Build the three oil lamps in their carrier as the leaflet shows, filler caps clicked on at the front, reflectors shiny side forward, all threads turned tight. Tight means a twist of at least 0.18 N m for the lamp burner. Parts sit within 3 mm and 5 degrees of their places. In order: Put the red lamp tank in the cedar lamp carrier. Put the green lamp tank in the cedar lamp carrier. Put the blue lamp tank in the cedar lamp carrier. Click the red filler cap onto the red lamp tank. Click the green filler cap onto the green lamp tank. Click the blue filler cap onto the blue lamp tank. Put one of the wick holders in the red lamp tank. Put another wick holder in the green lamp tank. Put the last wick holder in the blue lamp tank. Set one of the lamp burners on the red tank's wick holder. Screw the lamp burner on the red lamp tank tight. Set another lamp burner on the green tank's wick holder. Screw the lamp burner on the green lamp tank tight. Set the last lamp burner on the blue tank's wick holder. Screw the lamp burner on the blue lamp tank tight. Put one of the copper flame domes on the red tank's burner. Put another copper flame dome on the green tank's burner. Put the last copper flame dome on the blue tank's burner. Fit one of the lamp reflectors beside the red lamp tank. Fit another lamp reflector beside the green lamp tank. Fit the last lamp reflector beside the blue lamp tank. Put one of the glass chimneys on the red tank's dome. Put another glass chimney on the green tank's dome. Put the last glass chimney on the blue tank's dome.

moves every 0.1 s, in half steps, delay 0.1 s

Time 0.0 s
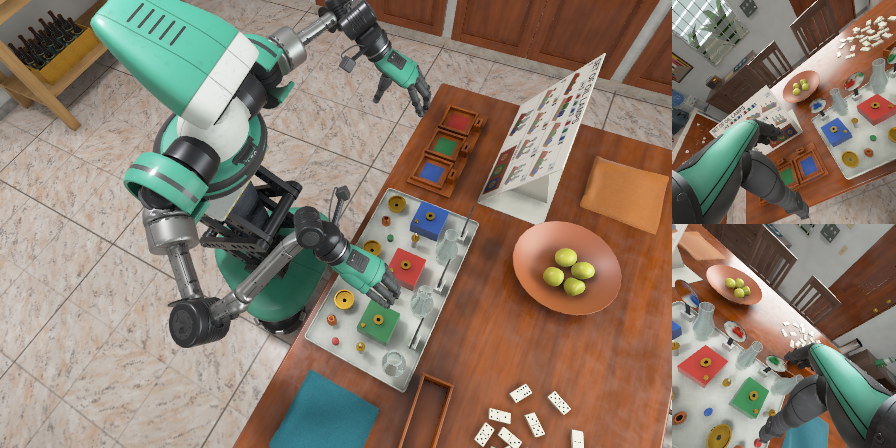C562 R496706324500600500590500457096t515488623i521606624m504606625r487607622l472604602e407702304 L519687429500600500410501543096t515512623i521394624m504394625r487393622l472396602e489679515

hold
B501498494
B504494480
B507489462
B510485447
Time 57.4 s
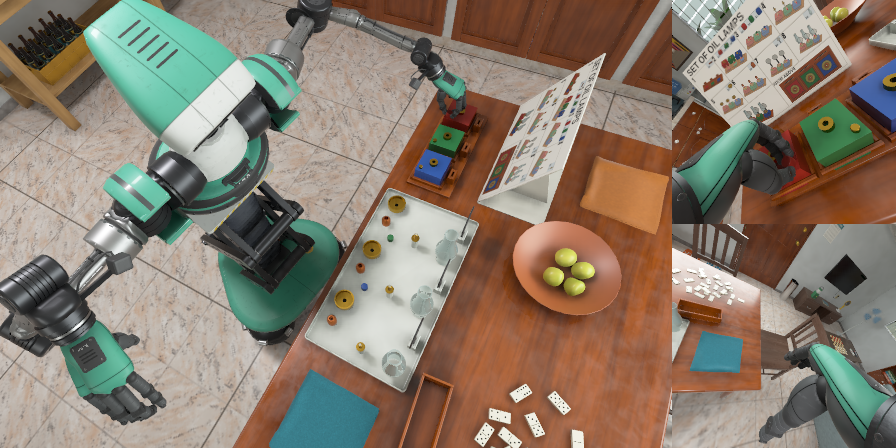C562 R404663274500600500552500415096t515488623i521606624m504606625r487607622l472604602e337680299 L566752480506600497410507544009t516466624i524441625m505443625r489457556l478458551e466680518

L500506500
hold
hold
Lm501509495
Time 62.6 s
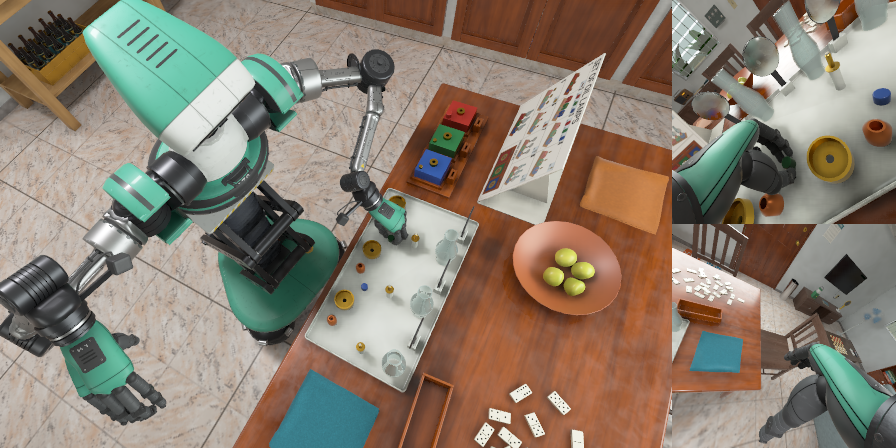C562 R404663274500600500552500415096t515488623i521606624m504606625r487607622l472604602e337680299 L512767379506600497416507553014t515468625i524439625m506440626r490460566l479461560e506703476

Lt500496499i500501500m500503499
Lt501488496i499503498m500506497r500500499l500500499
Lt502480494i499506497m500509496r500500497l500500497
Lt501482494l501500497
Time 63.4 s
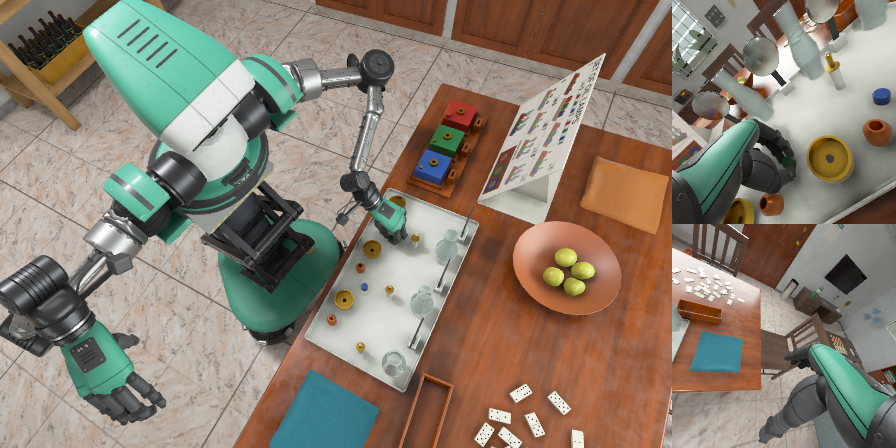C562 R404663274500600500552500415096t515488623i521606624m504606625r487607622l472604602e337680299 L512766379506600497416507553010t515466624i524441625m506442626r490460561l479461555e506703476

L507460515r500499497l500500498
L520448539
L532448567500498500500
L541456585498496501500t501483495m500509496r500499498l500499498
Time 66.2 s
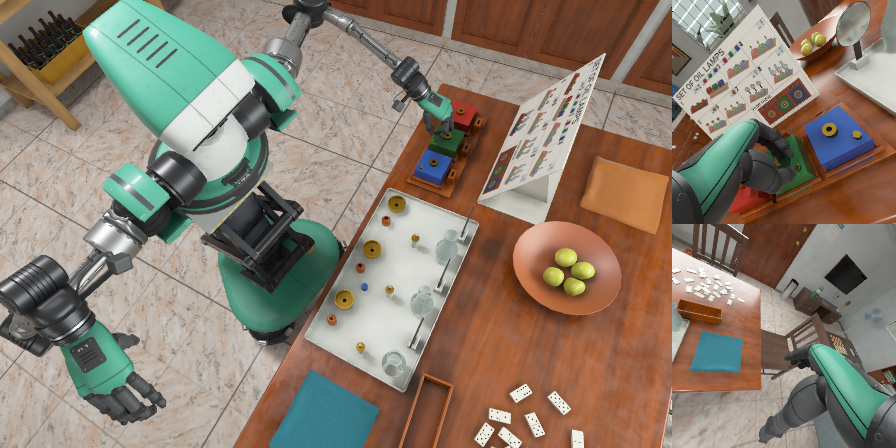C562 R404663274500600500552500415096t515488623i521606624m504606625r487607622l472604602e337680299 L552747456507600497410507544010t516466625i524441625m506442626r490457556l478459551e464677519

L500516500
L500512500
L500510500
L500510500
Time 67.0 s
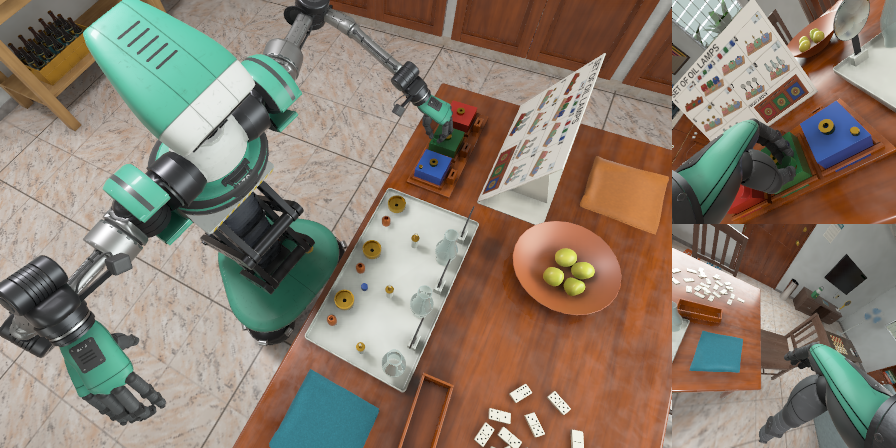C562 R404663274500600500552500415096t515488623i521606624m504606625r487607622l472604602e337680299 L552751455506600497410507544010t516466624i525440625m506442626r490457556l478459551e465678518

L498522501t501480492i497512495m499511495
L498526501
L498526501
L499524503
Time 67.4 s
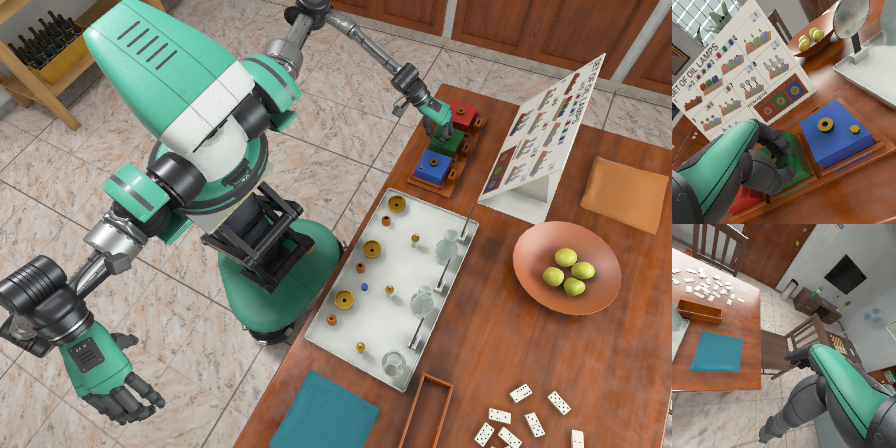C562 R403663274501600500552499415096t515488623i521606624m504606625r487607622l472604602e337680299 L552752455507600497410507544010t514465624i524439625m506442625r490457556l478459551e466678518

Lt505479493i498511497m500507497
hold
hold
hold
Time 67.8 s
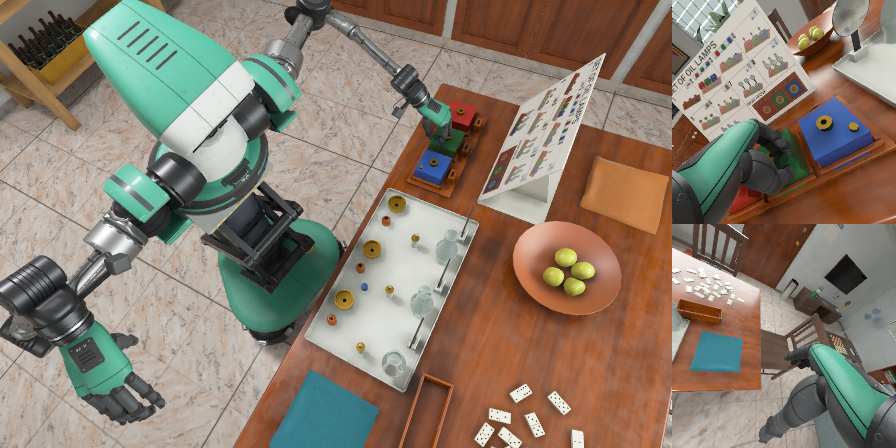C562 R403663274501600500552500415096t515488623i521606624m504606625r487607622l472604602e337680299 L552753456507600497410507544008t514466624i524441625m505444625r490457556l478459551e466678518

L500506500
L500498500
L500492500
L500488500t505479492i497513495
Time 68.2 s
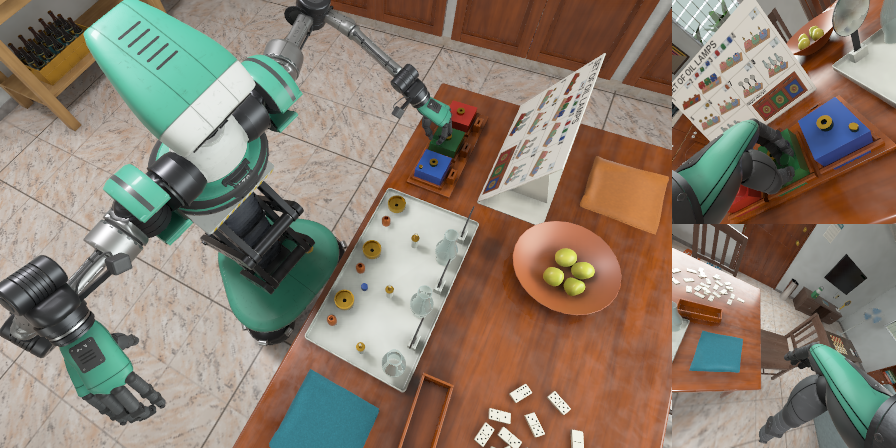C562 R404663274500600500552500415096t515488623i521606624m504606625r487607622l472604602e337680299 L552753456506600497410507544008t514465624i525440626m505444625r490457556l478459551e466678518

Lt503486496i497510496m501504499
Li497511496
hold
Lt502485495
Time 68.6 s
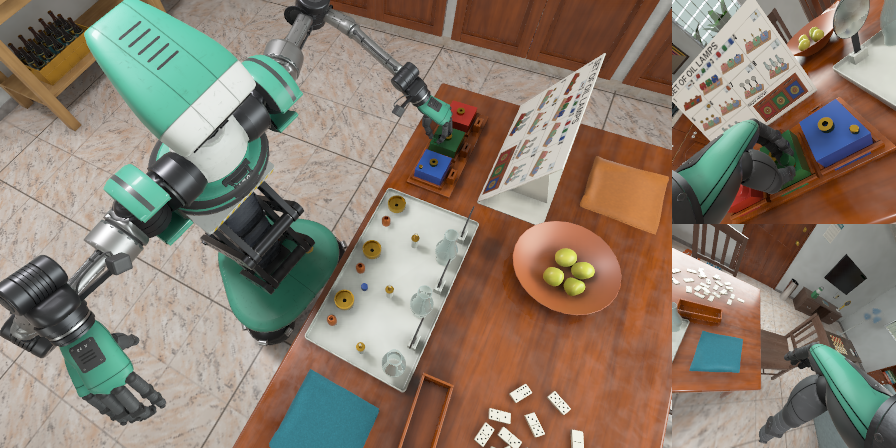C562 R404663274500600500552500415096t515488623i521606624m504606625r487607622l472604602e337680299 L552752456506600497410506544009t516466625i524440626m506444626r490457556l478459551e465678518

hold
hold
L500488500
L500478500
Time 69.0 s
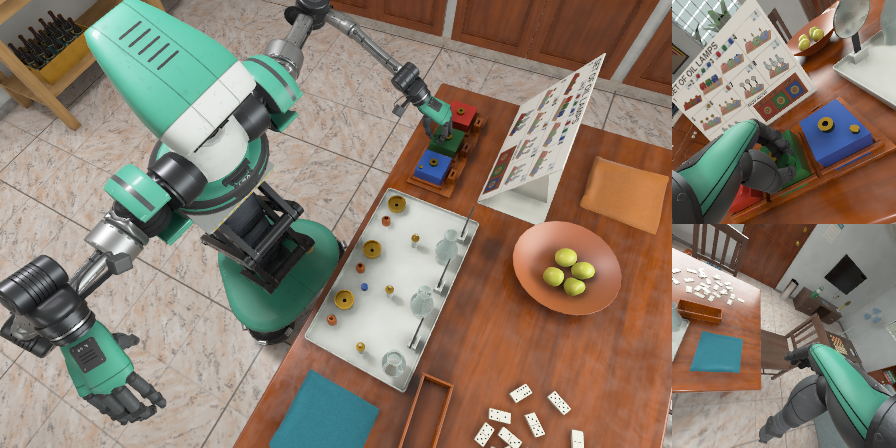C562 R404663274500600500552500415096t515488623i521606624m504606625r487607622l472604602e337680299 L552752456506600497410506544009t516466625i524440626m506444626r490457556l478459551e465678518

L500480500
hold
hold
hold
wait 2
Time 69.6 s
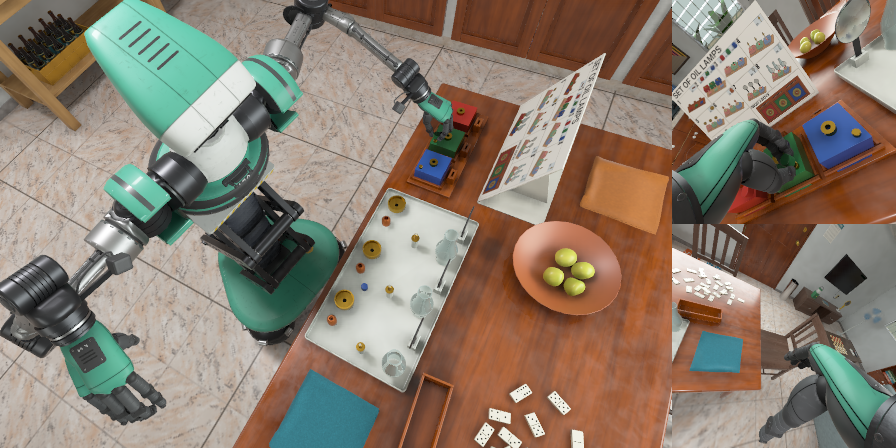C562 R404663274500600500552500415096t515488623i521606624m504606625r487607622l472604602e337680299 L552749456506600497410506544009t516466625i524440626m506444626r490457556l478459551e465677518

hold
L500506500
L500512500
L500514500
L498512501
L498510501
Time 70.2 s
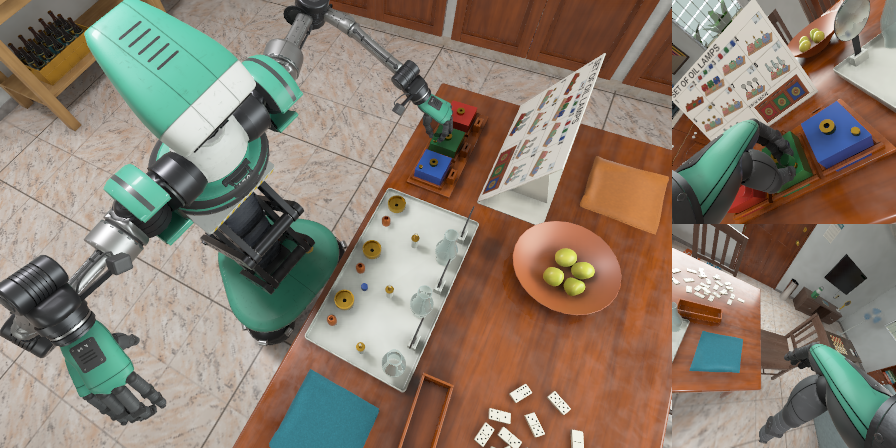C562 R404663274500600500552500415096t515488623i521606624m504606625r487607622l472604602e337680299 L552751456506600497410506544009t516466625i524440626m506444626r490457556l478459551e465677518

L500510500
L500510500
L500510500
L500512500
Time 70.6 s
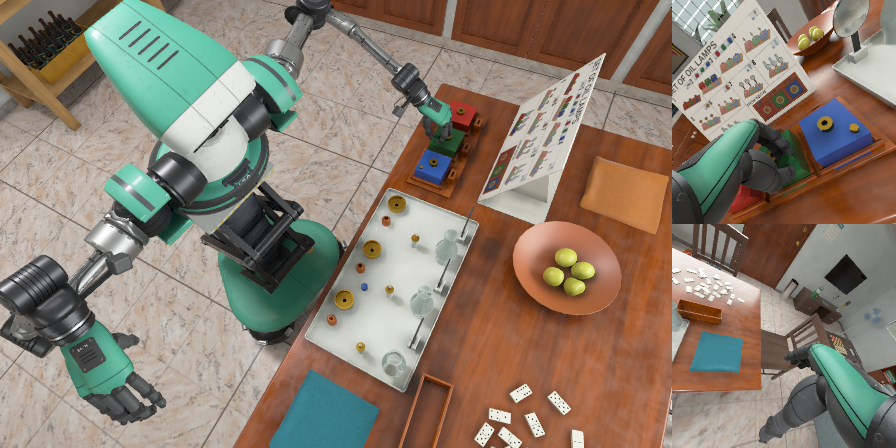C562 R404663274500600500552500415096t515488623i521606624m504606625r487607622l472604602e337680299 L552753456506600497410507544009t516466625i524440626m506444626r490457556l478459551e466678518

L500514500m500503498
L498518501t503482494i497512496m500503499
L498524501t503479493m500504499
L498526501t503477491i497513495m499505498
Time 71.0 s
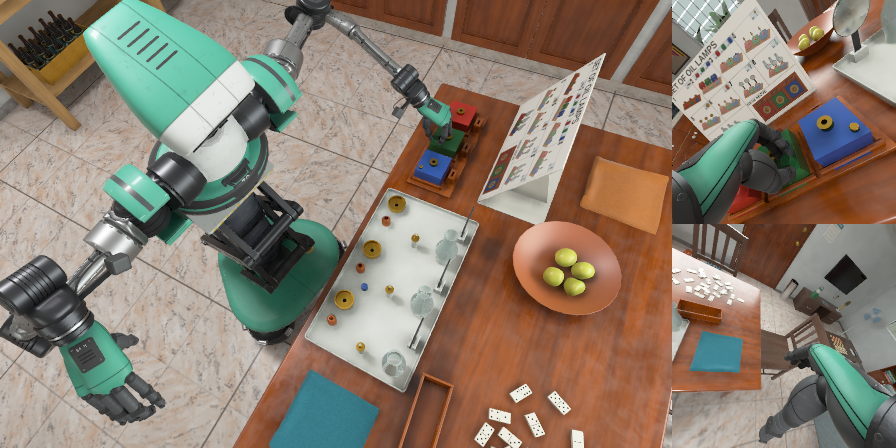C562 R403663274501600500552499415096t515488623i521606624m504606625r487607622l472604602e337680299 L552753456507600497410508543009t515467625i524440625m506444625r490457556l478459551e466678518

L498528501t502477492i498510497m499508496
hold
Lm500508496
hold
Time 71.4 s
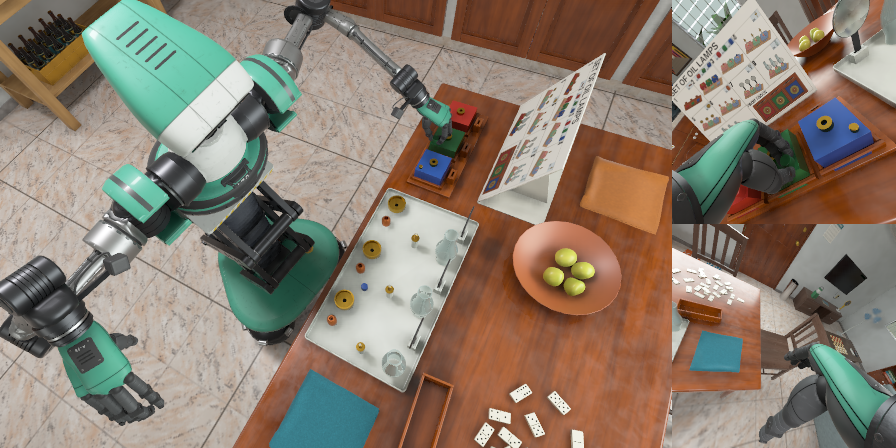C562 R403663274501600500552499415096t515488623i521606624m504606625r487607622l472604602e337680299 L552754456508600496410509543009t515467625i524441625m505445624r490457556l478459551e466678518

hold
L499518503
L498510501
L500504500
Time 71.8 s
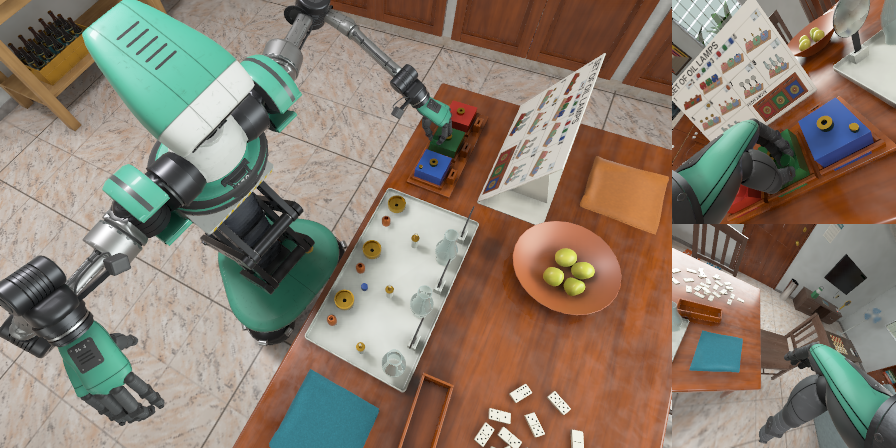C562 R403663274501600500552500415096t515488623i521606624m504606625r487607622l472604602e337680299 L552753456507600496410508543008t515466625i524440625m505445624r490457556l478459551e466678518

L500500500
hold
L500500500
hold
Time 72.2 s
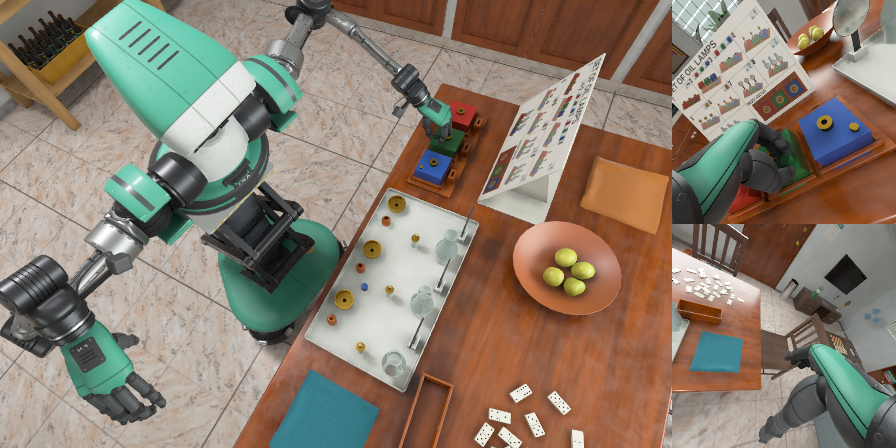C562 R404663274500600500552500415096t515488623i521606624m504606625r487607622l472604602e337680299 L552753456506600497410507544008t515466625i524440626m505445624r490457556l478459551e466677518

hold
Lt501485495i498509497m500505498
hold
hold
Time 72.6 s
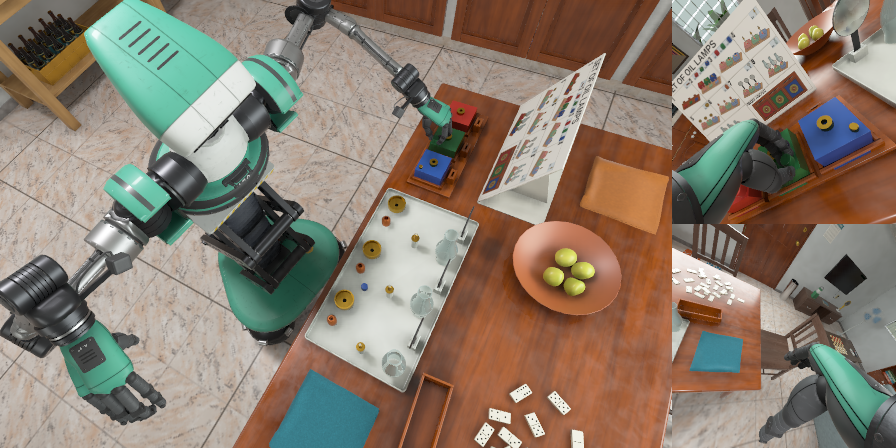C562 R404663274500600500552500415096t515488623i521606624m504606625r487607622l472604602e337680299 L552753456506600497410507544009t515466625i524440626m505445625r490457556l478459551e466677518

L500492500m500506497
L500482500e493504504
L500476500
L500478500
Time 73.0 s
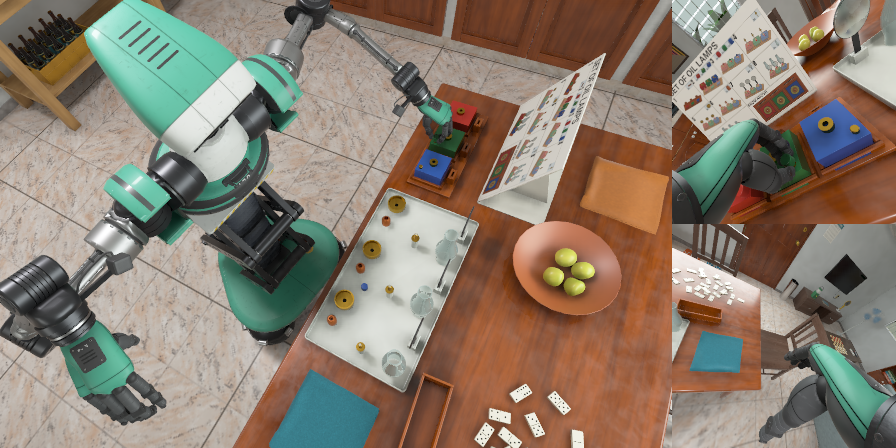C562 R404663274500600500552500415096t515488623i521606624m504606625r487607622l472604602e337680299 L552751456506600497410507544009t515466625i524440626m505445625r490457556l478459551e465678518

L498490501
hold
hold
L500498500
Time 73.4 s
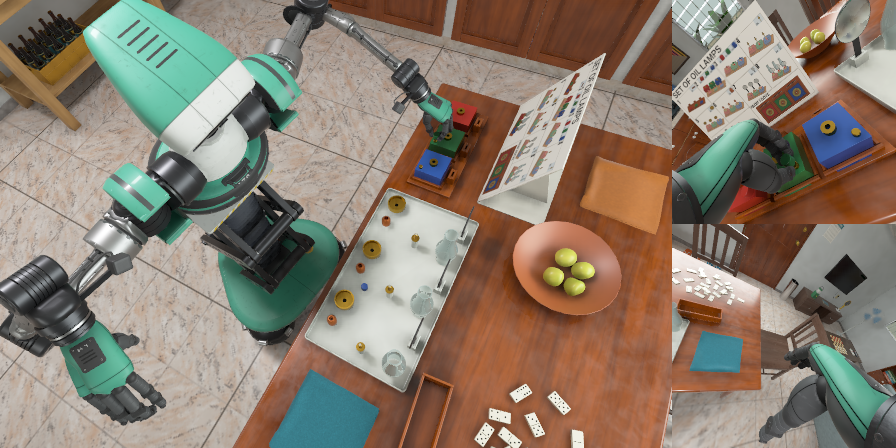C562 R404663274500600500552500415096t515488623i521606624m504606625r487607622l472604602e337680299 L552749456506600497410506544009t515466625i524440626m505445625r490457556l478459551e465677519

hold
hold
hold
L500506500
L500512500
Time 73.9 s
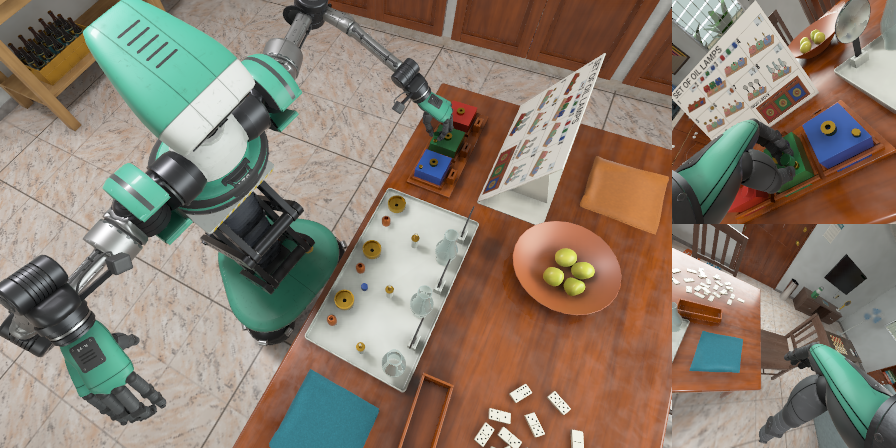C562 R404663274500600500552500415096t515488623i521606624m504606625r487607622l472604602e337680299 L552749456506600497410506544009t515466625i524440626m505445625r490457556l478459551e465677519

L500514500
L500512500
L500510500
L501510502
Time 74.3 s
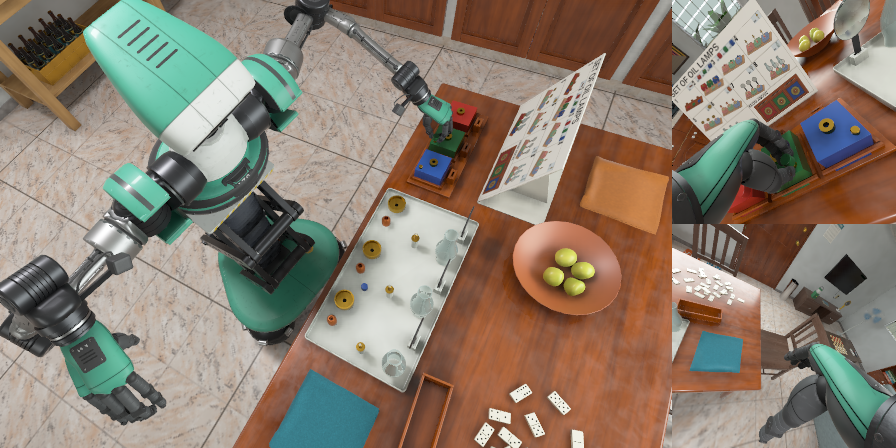C562 R404663274500600500552500415096t515488623i521606624m504606625r487607622l472604602e337680299 L552751456506600497410506544009t515466625i524440626m505445625r490457556l478459551e466678518

L501510502
L500510500
L500510500
L498512501
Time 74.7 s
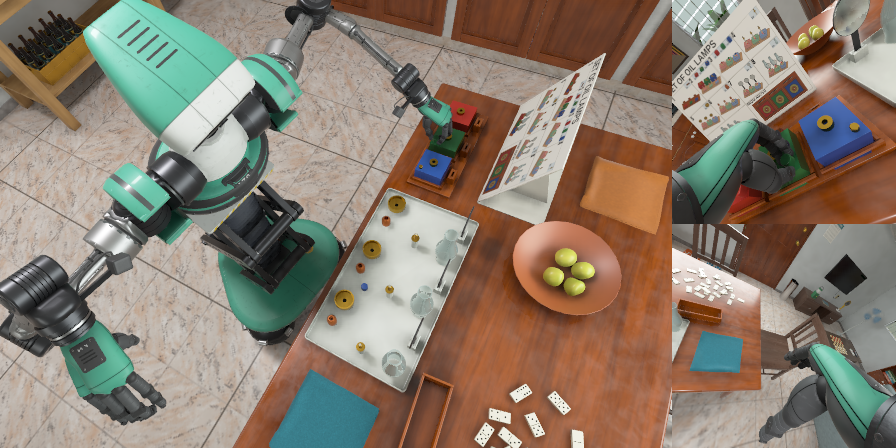C562 R404663274500600500552500415096t515488623i521606624m504606625r487607622l472604602e337680299 L552753456506600497410507544009t515466625i524440626m505445625r490457556l478459551e466678518

L498518501t502483494m500507496
L498524501t502481493i498510496m500508496
L498526501t503478492i498511496m500509496
L498528501m500508496
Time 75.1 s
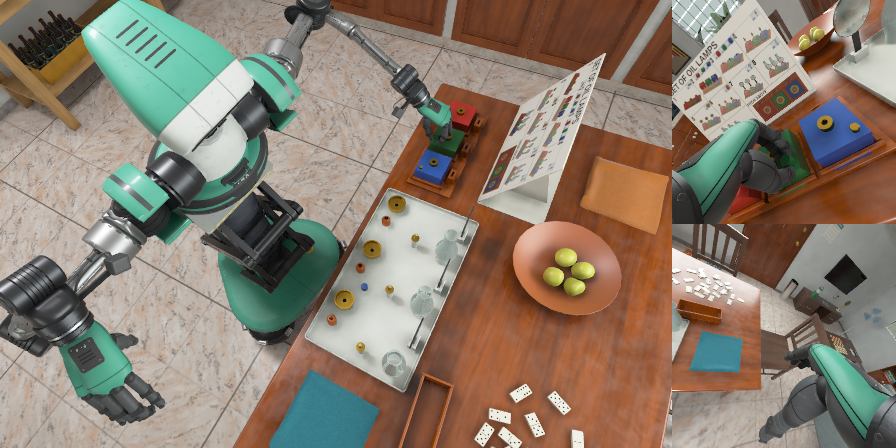C562 R403663274501600500552499415096t515488623i521606624m504606625r487607622l472604602e337680299 L552754456508600496410508543009t515467625i524440625m506445624r490457556l478459551e466678518

hold
hold
hold
L498518501
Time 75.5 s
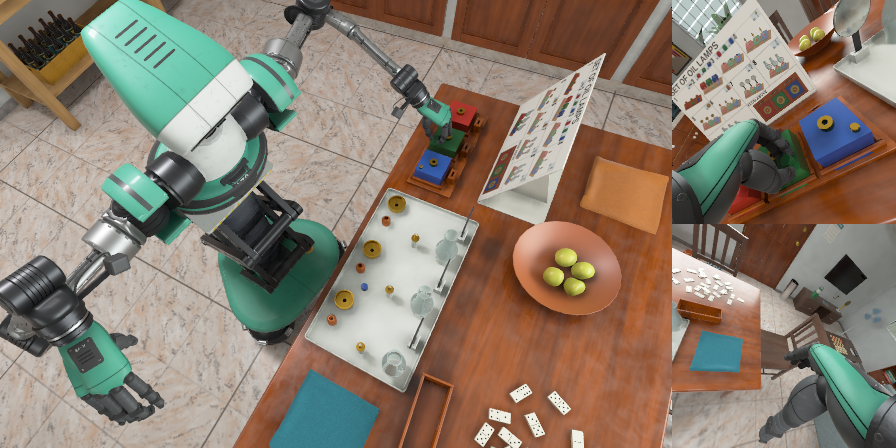C562 R403663274501600500552499415096t515488623i521606624m504606625r487607622l472604602e337680299 L552754456508600496410509543009t515466625i524440625m506446624r490457556l478459551e466678518

L498508501
L498504501
L497500499
L497498499
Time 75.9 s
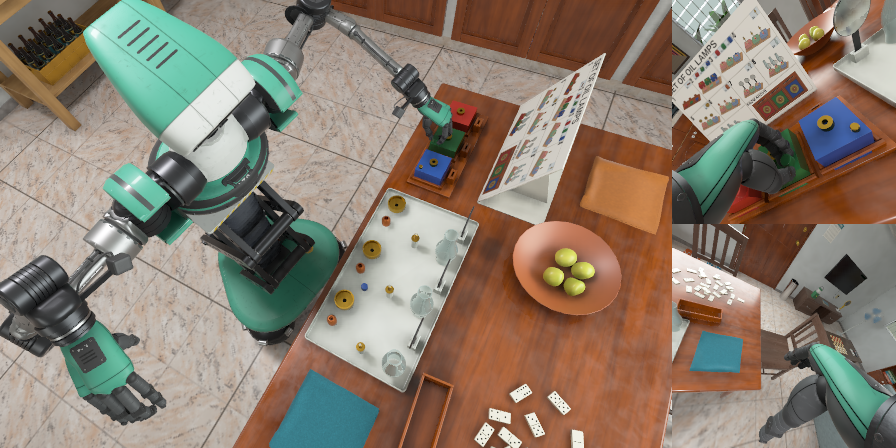C562 R404663274500600500552500415096t515488623i521606624m504606625r487607622l472604602e337680299 L552753456506600497410507544008t515466624i524440625m506446624r490457556l478459551e466678518

hold
Lt501485495i498508498m500505498
Li498508497
R500500500
